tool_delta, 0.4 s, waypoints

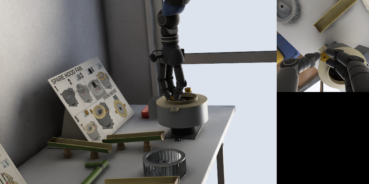R 86 428 1553, 0 100 0, -45 0 89, 12, tips 0 -17 176, 15 16 177, -15 19 178. Base. Camera 1412, -2 26 97, 100 9 0

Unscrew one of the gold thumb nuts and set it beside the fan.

R500466505500500541488t500510496i500492497m500491497 B500500500
